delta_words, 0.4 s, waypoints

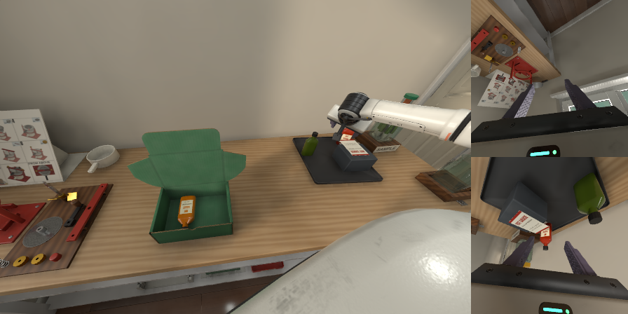R 474 383 580, 49 68 55, -68 -10 73, 80. L -591 198 -77, -67 71 22, -31 0 -95, 80. Base. Head -27 43. Camera 547, 0 69 73, 100 0 0

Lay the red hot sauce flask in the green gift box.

R right 65 down 10 away 48 ccw 7 tipright 8 B500500500
